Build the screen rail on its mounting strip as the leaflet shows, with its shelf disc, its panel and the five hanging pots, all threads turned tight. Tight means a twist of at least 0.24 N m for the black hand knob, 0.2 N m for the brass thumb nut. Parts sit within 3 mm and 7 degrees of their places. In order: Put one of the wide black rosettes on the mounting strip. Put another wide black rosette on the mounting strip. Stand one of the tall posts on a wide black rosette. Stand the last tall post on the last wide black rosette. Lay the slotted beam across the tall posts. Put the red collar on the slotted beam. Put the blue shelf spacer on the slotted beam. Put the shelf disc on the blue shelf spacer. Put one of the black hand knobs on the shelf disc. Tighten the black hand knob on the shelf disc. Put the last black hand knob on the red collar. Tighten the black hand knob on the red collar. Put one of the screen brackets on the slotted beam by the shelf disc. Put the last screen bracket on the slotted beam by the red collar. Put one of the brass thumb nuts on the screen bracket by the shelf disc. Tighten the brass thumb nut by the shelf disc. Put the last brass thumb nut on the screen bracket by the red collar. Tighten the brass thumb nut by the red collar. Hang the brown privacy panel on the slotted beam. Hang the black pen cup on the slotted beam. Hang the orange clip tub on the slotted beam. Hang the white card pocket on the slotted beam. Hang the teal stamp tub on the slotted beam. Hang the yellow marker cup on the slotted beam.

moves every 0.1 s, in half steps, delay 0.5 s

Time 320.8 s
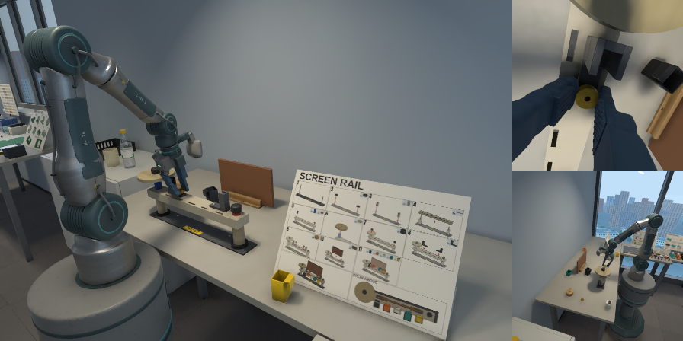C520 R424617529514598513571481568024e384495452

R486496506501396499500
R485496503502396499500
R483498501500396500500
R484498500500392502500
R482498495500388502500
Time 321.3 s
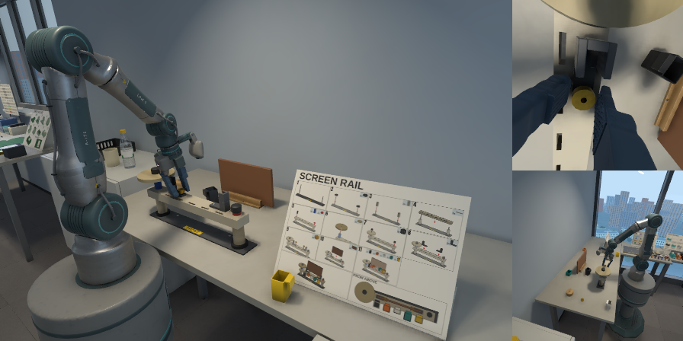C520 R425618530513598514566481572032e384495453

R483498489500384500500
R483498487500380500500
R486498484502378501500
R490498482501376501500
R493498478500376500500
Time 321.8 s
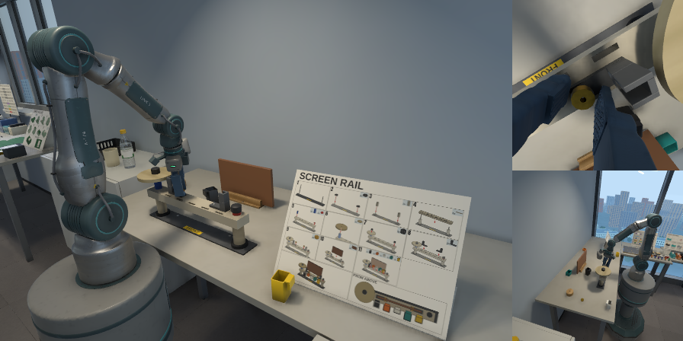C520 R421617531497598519482481596032e385495454

R497498480498376501500
R501498480498378500500
R508498481500378500500
R510498482500378500500
R514498485500378500500
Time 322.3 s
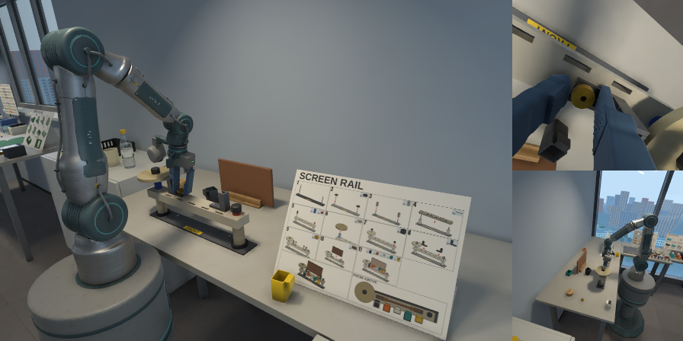C520 R417617528482598507407481531032e389496460

R515498490500378500500
R517498496500382500500
R511498500499420498500
hold
R500498496500496500500
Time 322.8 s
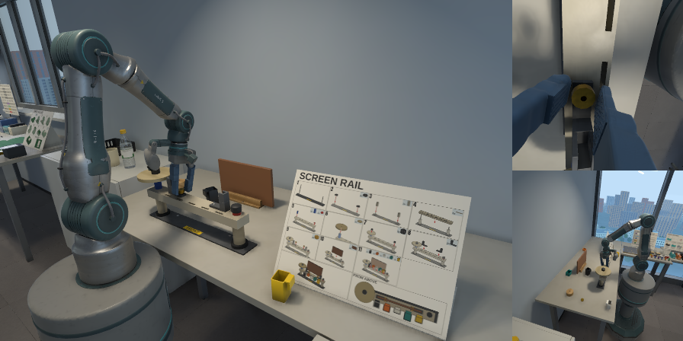C520 R418617523486598487431481431032e391496465

R500498496
hold
R498498498500506500482
R494498500500544500500
R488498502500590500500
